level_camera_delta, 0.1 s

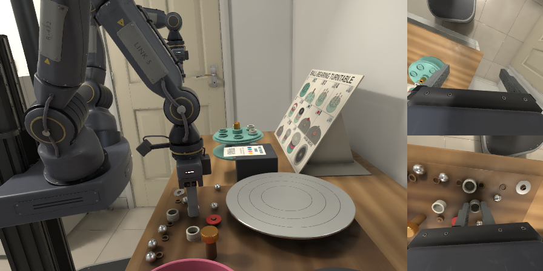R -49 301 495, 0 100 0, -10 0 99, 25. L -106 62 1107, 0 100 0, -20 0 98, 110. Base. Camera 329, -2 28 96, 100 8 0

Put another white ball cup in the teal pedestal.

R500495500500500500476 L500500500500500500500 B500500500
